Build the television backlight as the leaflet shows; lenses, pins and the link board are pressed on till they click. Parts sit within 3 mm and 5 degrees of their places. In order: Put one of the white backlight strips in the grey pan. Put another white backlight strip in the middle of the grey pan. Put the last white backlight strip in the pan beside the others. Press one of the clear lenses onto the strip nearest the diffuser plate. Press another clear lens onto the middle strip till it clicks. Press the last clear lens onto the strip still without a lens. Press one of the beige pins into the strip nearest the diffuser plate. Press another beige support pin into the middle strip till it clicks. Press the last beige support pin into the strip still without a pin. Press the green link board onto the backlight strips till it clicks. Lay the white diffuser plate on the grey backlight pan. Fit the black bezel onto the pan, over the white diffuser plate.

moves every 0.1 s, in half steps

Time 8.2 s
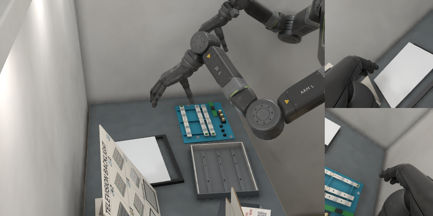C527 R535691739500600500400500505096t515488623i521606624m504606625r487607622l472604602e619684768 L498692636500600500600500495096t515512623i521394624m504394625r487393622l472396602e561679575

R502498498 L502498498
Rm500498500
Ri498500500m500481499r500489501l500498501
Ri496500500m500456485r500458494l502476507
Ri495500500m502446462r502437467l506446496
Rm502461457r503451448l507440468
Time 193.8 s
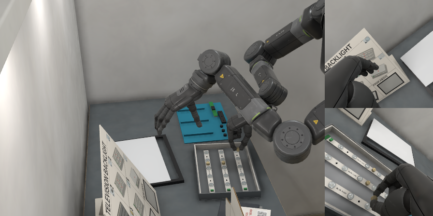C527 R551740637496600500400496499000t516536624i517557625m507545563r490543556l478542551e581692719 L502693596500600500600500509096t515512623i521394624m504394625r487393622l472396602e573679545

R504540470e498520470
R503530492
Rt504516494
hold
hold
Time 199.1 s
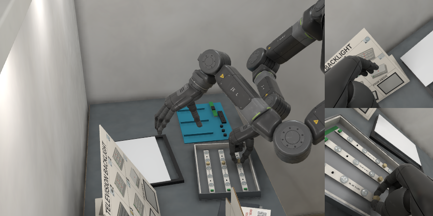C527 R551750636493600503400493499000t514537624i516557625m507545563r490543556l478542551e582697714 L502693596500600500600500509096t515512623i521394624m504394625r487393622l472396602e573679545

R504502496t503518493i504481492
R504502496i502481492
hold
R504502498t508515495
Rt511516495
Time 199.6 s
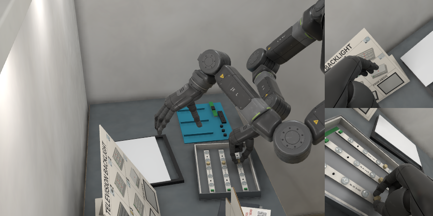C527 R551750635493600503400493499000t510538623i517556625m507545563r490543556l478542551e582697713 L502693596500600500600500509096t515512623i521394624m504394625r487393622l472396602e573679545

hold
Rt510516495i501485494
R504502502t509515495i501486495
Rt509515495i502487495
R504502504t507515495i502488496
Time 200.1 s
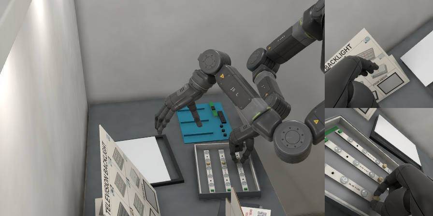C527 R551750635493600503400493499000t516536624i516557625m507545563r490543556l478542551e582697713 L502693596500600500600500509096t515512623i521394624m504394625r487393622l472396602e573679545

Rt505514495
hold
Rt503514495
Rt502513496
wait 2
R502500500
R502498500e494494500
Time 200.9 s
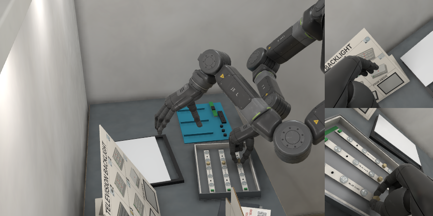C527 R551750636493600503400493499000t518536624i516557626m507545563r490543556l478542551e582697714 L502693596500600500600500509096t515512623i521394624m504394625r487393622l472396602e573679545

R502496502
R502492502t501511496i502490496
R504484504t500507498i501494498
R502476504t499505498i500495498m500500501r500499501l501499501
R502482502m500500502r500499502l501499502
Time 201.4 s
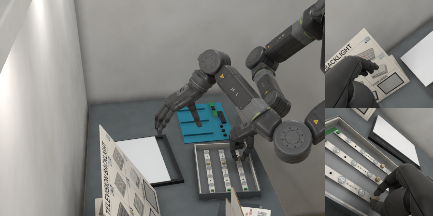C527 R552748636493600503400493499000t517536624i516558626m507545563r490543556l478542551e582696715 L502693596500600500600500509096t515512623i521394624m504394625r487393622l472396602e573679545

hold
hold
hold
R502498500
R502484504
R501458512502500500500
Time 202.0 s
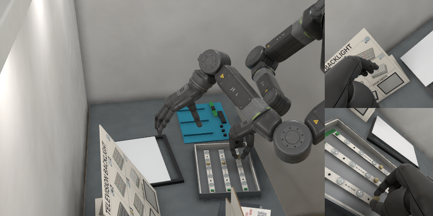C527 R552746637493600503400493499001t517536624i516558625m507545565r490542558l478541553e581695715 L502693596500600500600500509096t515512623i521394624m504394625r487393622l472396602e573679545

R497444538506498500500
R495450574512498499500e498454558
R492468608518496499500e510442583
R491482624520496499500e525436592
R491494628522496500500e537438591
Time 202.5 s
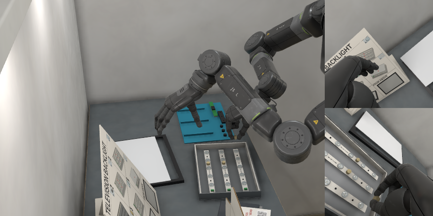C527 R550737655493599513400494496001t517536624i516558625m507545565r490542558l478541553e583685729 L502693596500600500600500509096t515512623i521394624m504394625r487393622l472396602e573679545

R491498628522496498500t499506499m500500501r500500501l500500501e546434586
R491500626522496498500e550434580
R491498626520496499500e555430574
R491500624520496501500
R491504624520496501500
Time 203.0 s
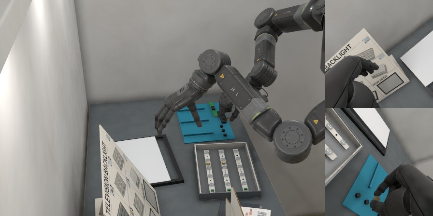C527 R547737687493595530400495492000t515536625i516558625m507545566r490542559l478541553e595668748 L502693596500600500600500509096t515512623i521394624m504394625r487393622l472396602e573679545

R494514614520496501500
R495526598518496501500
R497536570512498501500t501508497i501493498
R497544538506498500500t501506498i501495499
R501538512t500506498
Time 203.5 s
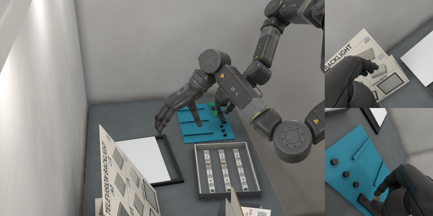C527 R545744709492591541401496488000t515536624i516558626m507545566r490542559l478541553e604662754 L502692596500600500600500509096t515512623i521394624m504394625r487393622l472396602e573679545

R502522500502500500500i501494498
hold
hold
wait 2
R500496498
R500496496
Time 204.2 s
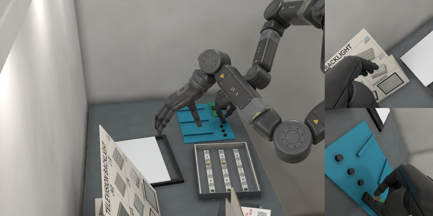C527 R545747709492591542401496488000t515536624i516558626m507545566r490542559l478541553e604663754 L502693596500600500600500509096t515512623i521394624m504394625r487393622l472396602e573679545

R500496496
hold
hold
R504502496498500504500
R506508496496500506500
R506512498
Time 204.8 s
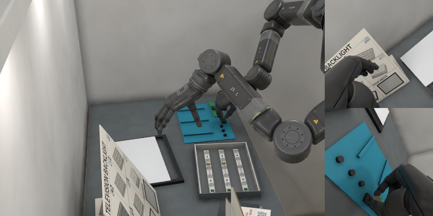C527 R545747709490591540401494488000t515536624i516558626m507545566r490542559l478541553e604664754 L502693596500600500600500509096t515512623i521394624m504394625r487393622l472396602e573679545

R502510500
R500506500
R500502500
R500502500
hold
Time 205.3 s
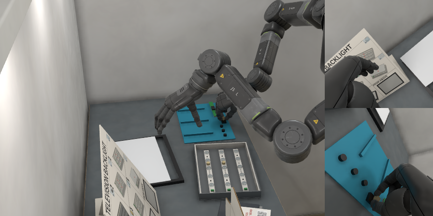C527 R545750709490591540401494489000t515536624i516558626m507545566r490542559l478541553e604665753 L502693596500600500600500509096t515512623i521394624m504394625r487393622l472396602e573679545

R502502498
R502502498
hold
hold
hold
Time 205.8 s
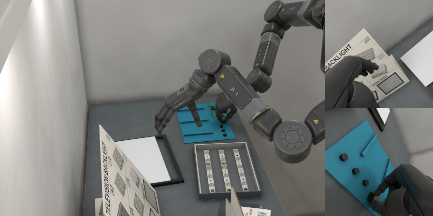C527 R545750709490591540401494489000t514536624i516558625m507545566r490542559l478541553e604665753 L502693596500600500600500509096t515512623i521394624m504394625r487393622l472396602e573679545

Rt501503499i500497499
R502498498t501500500i500499500
Rt500499500i500501500
Rt500498500i500502500
Rt500498500i500502500
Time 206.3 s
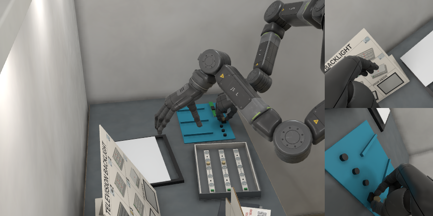C527 R545750709490591540401494489002t514535624i516559626m507545566r490542559l478541553e604665753 L502693596500600500600500509096t515512623i521394624m504394625r487393622l472396602e573679545

Rt500497500i499503500
Rt500496500
Rt501498500i500502500
Rt501499500m500499503r500498503l500499502
Ri500501500m500499504r500499505l501498503
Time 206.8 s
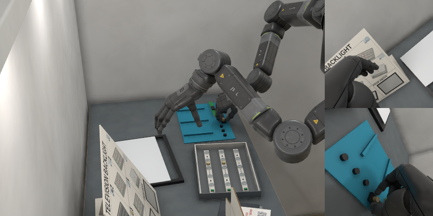C527 R545750709490591540401494489007t515531624i516562626m507544567r490541560l478541554e604665753 L502693596500600500600500509096t515512623i521394624m504394625r487393622l472396602e573679545

Rt500499500r500499505l500499502
Rm499500502r500500504l500500502
R502496498m499500502l500500502
Rm500500502
Rm500500502l501500502
Rm500500502
R500494500494500502500m500500502
